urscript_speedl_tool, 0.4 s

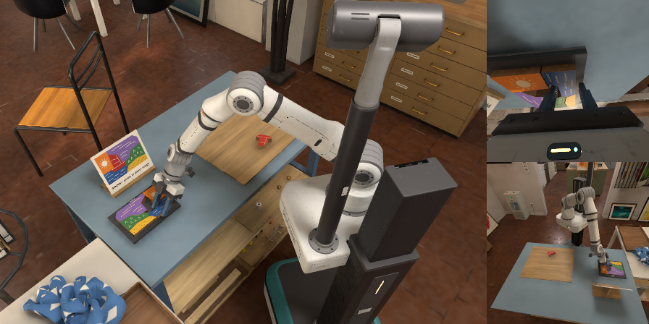R -298 1104 778, -37 83 -42, 75 0 -67, 42. Base. Camera 1138, 0 74 67, 100 0 0

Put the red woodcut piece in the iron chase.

speedl(in_tool([-0.001, 0.003, -0.091, 0.09, 0.02, 0.04]), a=5)
rq_move(158)
set_base([0.000, 0.000, 0.000])
